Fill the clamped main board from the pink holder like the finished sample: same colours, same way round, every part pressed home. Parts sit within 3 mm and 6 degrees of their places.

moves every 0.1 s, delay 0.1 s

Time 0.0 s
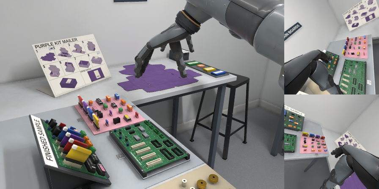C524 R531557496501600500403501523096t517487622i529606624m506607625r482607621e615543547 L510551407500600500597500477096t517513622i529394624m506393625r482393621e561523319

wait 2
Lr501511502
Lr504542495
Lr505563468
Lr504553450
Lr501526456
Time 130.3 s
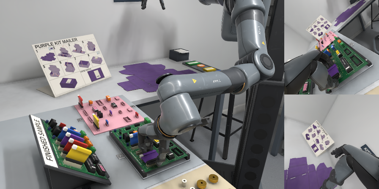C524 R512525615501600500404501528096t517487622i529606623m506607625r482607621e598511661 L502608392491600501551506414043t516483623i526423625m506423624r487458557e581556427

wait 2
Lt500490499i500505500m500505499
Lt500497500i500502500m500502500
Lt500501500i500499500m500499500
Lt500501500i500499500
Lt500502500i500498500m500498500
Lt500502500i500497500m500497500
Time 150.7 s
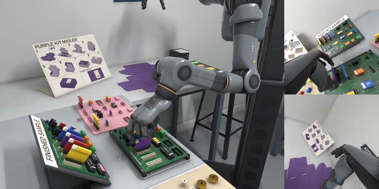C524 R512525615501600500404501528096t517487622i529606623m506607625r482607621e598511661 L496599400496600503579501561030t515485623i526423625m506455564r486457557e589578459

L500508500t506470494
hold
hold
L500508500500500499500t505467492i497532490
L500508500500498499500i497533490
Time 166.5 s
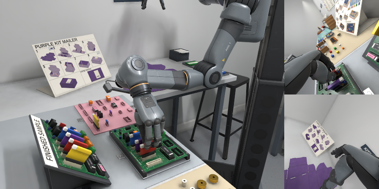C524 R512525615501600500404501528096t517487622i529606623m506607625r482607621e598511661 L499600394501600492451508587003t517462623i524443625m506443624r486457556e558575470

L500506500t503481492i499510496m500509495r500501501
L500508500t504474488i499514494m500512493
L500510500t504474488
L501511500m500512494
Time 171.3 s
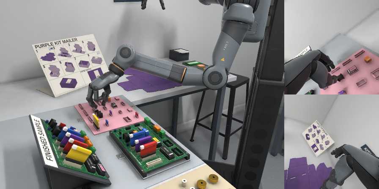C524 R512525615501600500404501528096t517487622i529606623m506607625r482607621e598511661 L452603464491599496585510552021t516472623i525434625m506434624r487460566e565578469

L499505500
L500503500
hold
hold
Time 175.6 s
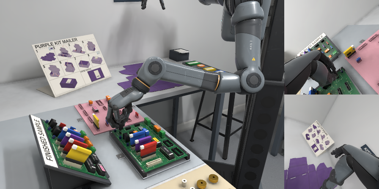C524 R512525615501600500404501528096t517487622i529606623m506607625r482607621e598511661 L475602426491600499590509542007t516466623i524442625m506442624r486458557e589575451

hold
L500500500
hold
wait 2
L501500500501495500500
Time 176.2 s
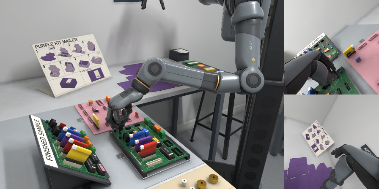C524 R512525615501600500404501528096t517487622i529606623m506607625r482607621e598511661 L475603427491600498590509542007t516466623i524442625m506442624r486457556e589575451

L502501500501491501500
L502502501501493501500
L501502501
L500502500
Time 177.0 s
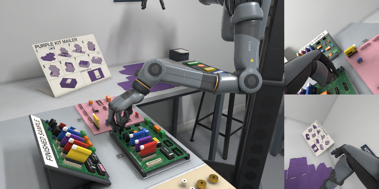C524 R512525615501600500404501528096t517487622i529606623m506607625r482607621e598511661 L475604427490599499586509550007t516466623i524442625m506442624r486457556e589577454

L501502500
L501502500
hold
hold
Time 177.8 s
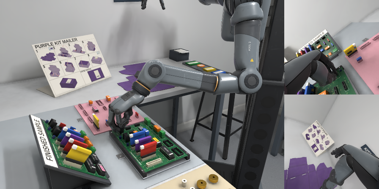C524 R512525615501600500404501528096t517487622i529606623m506607625r482607621e598511661 L475606426490599499586509550007t516466623i524442625m506442624r486457556e589577454

L500503500
L500502500
L500502500
hold
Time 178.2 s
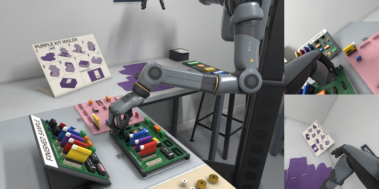C524 R512525615501600500404501528096t517487622i529606623m506607625r482607621e598511661 L475607426490599499586509550007t516466623i524442625m506442624r486457556e589577455

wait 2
Lt501495499i500504499m500502499
Lt500499500i500501500m500501500
Lt500501500i500499500m500499500
Lt500501500i500498500m500498500
Lt500502500m500498500
hold
Lm500499500
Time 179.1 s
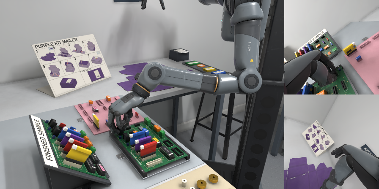C524 R512525615501600500404501528096t517487622i529606623m506607625r482607621e598511661 L475607426490599499586509550011t516468623i525440625m506440624r486457556e589577455

Li500497500m500499500r500501504
L501497500t501500500m500499500r500502506
L501493500r500502508
L500489500m500499500
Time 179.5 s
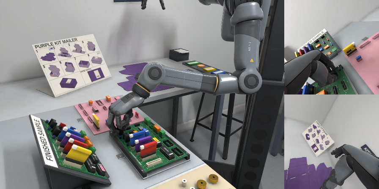C524 R512525615501600500404501528096t517487622i529606623m506607625r482607621e598511661 L475607427490599499586509550014t516469623i525438625m506438624r487459560e589577455

L499488500r500500504
L500491500
L500495500
Lr500500501
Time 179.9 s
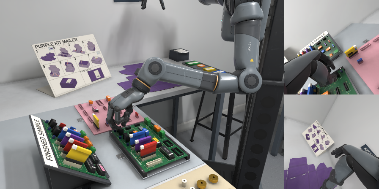C524 R512525615501600500404501528096t517487622i529606623m506607625r482607621e598511661 L475603427490599499586509550015t517469623i525437625m506438624r487459566e588577454

hold
hold
L496498507500506500500t500506500i501495499m500494500
L491495515500514500500t500512500i501489499m500489500
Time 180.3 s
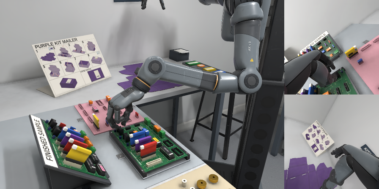C524 R512525615501600500404501528096t517487622i529606623m506607625r482607621e598511661 L475602427490599499586509550015t517469623i525437625m506437624r487459567e588577454

L485494525499523500500t500512500i501489499m500488500
L480496533500530500500i501492500
L477498539500535499500
L475499541499538499500
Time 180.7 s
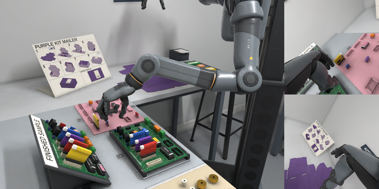C524 R512525615501600500404501528096t517487622i529606623m506607625r482607621e598511661 L468600439490600502598509515039t517481623i526426624m506425624r487459567e585574448

L474500542499539500500
L474501543500539500500
L474503544500540500500
L474504544500539500500
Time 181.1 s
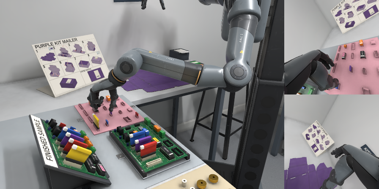C524 R512525615501600500404501528096t517487622i529606623m506607625r482607621e598511661 L457601457493600504591508459040t517481623i526425624m506425624r487459567e572567440

L476506542500537499500
L478508540500535499500
L483509530500526500500
L490509519500516501500
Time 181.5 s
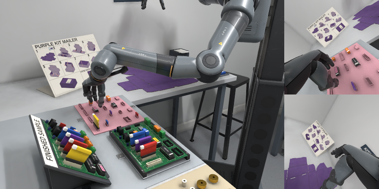C524 R512525615501600500404501528096t517487622i529606623m506607625r482607621e598511661 L447604474497600505558506419040t517481623i526425624m506424624r487459567e551559443

L497508508500508500500
L500506502
L500503500
L500502500
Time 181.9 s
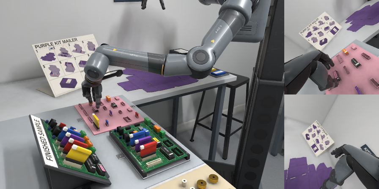C524 R512525615501600500404501528096t517487622i529606623m506607625r482607621e598511661 L445607477498600505549506413040t517481623i526425624m506424624r487459567e544557448

L500501500
hold
hold
hold
L501507500
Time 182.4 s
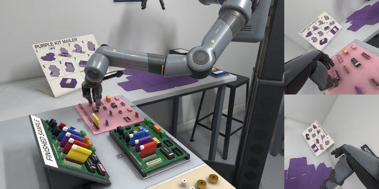C524 R512525615501600500404501528096t517487622i529606623m506607625r482607621e598511661 L445608477498600505550506413040t517481623i526425624m506424624r487459567e544557448

L501513500
L500513500
L500509500
L500506501
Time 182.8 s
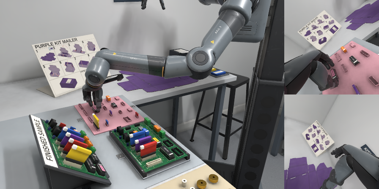C524 R512525615501600500404501528096t517487622i529606623m506607625r482607621e598511661 L446612477498600506550506413040t517481623i526425624m506424624r487459567e544558449

L501504500
hold
L500501500
hold
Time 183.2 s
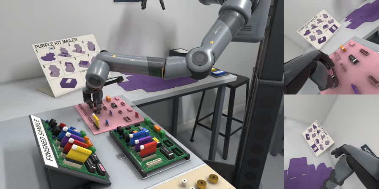C524 R512525615501600500404501528096t517487622i529606623m506607625r482607621e598511661 L446614477498600506550506413040t517481623i526425624m506424624r487459567e544559449

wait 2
Lt500495500i500504500m500504500
hold
Lt500495500i500504500m500504500
Lt500501500i500504500m500504500
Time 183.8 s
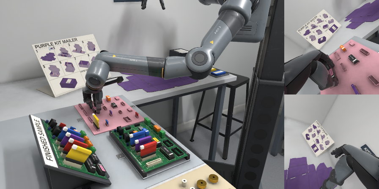C524 R512525615501600500404501528096t517487622i529606623m506607625r482607621e598511661 L445614477498600505550506413034t517479623i526428624m506428624r487459567e544559449

Li500504500m500499500
Li500504500m500499500
Lt500499500i500499500m500501500
Lt501494500i500501500m500504500r500500499
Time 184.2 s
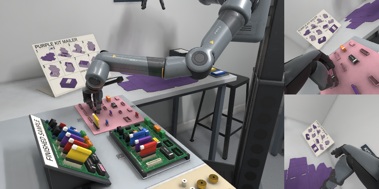C524 R512525615501600500404501528096t517487622i529606623m506607625r482607621e598511661 L445614477498600506550506413035t517480623i526431625m506427624r487459567e544559449

Lt501491499i500502499m500505499r500500497
Lt500493499m500503499
L501496499500499500500t500493499i500503499m500503499r500500497
L502487497500497500500t500492499i500504500m500504499r500500497
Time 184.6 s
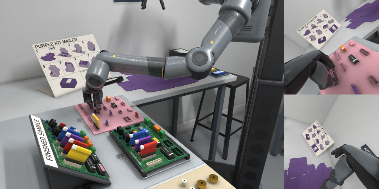C524 R512525615501600500404501528096t517487622i529606623m506607625r482607621e598511661 L446613477498600506550506413032t517478623i526431624m506429625r487459564e544559449

L508479491499490500500
L517476482499479500500t501491498i500505499m500506498r500500497
L526478474500470500500t501490498m500508498r500500497
L531481469501464500500t501489498i500505499e555515483
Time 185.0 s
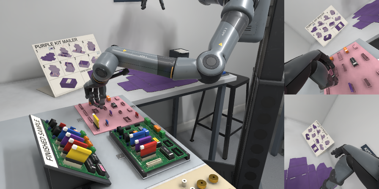C524 R511526615501600500404501528096t517487622i529606623m506607625r482607621e598511661 L451605472497600504567505426029t517477623i525433624m506429625r487459561e552560443

L532486467500461500500t500488497m500509497r500499497e555517493
L532490467500461500500e551516501
L532492467500461500500m500509497
L532494467500461500500r500499499
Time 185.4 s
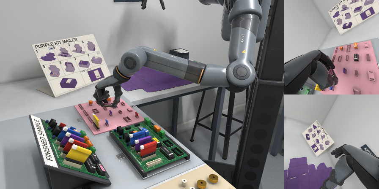C524 R512525615501600500404501528096t517487622i529606623m506607625r482607621e598511661 L465599458495600503596506473028t518476623i525435624m506429625r487458557e575566439

L531496468499461499500
L532497467499461499500
L532498467499462500500
L532499468499462500500
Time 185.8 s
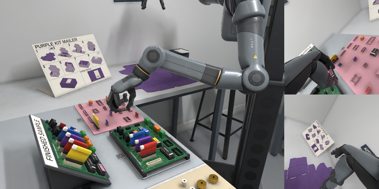C524 R512525615501600500404501528096t517487622i529606623m506607625r482607621e598511661 L478597445494600500596506529027t518476623i525435624m506429625r486458557e590572446

L532500468500461499500
L532501468500461499500
L532502468499461499500
L531503468499461499500
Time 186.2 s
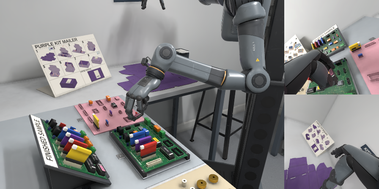C524 R512525615501600500404501528096t517487622i529606623m506607625r482607621e598511661 L492597431494600497565506575027t518476623i525435624m506429625r486458557e597577457

L532504467500461499500e496505512
L532505468500461499500e497500499
L532506468500462499500t499488497m500510497e493501499
L532507467500462500500e488503506
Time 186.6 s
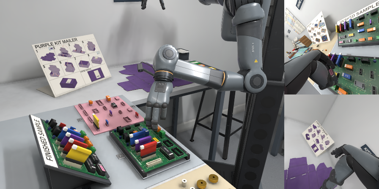C524 R512525615501600500404501528096t517487622i529606623m506607625r482607621e598511661 L506598417496600495514506599027t518476623i525435624m506429625r486458557e596579461

L531510469500462500500e485504509
L528513471500464499500e483503506
L523516477500471499500
L515516485500482499500
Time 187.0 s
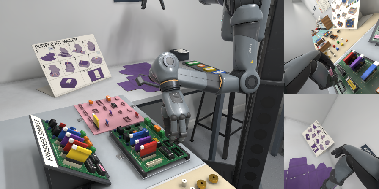C524 R512525615501600500404501528096t517487622i529606623m506607625r482607621e598511661 L518602403497600494462505592027t517476623i525435624m506429625r486458557e591580464

L507514493500491499500
L503510498
L501506500
hold
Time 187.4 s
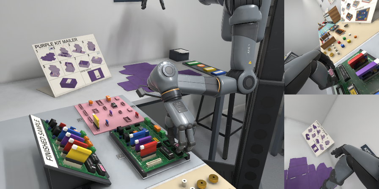C524 R512525615501600500404501528096t517487622i529606623m506607625r482607621e598511661 L522607400499600494450505587027t517476623i525435624m506429625r486458557e589580465

L500501500
hold
L500501500
hold
hold
